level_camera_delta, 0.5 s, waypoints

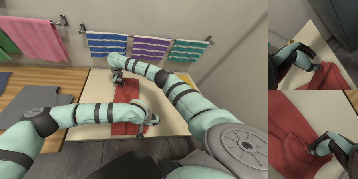R -31 492 431, 67 74 5, -74 67 -5, 0, tips 12 33 105, 18 41 105, 3 39 105. L 135 478 152, 0 100 1, -97 0 -24, 27, tips 13 -19 105, 18 -59 106, 4 -59 105. Base. Head -26 39. Camera 1265, 8 78 62, 99 -10 0

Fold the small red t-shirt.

R500500500500500500501t506533482i496478487m502489494 L500523501500494500496t500497500i500501499m500502499 B500500500
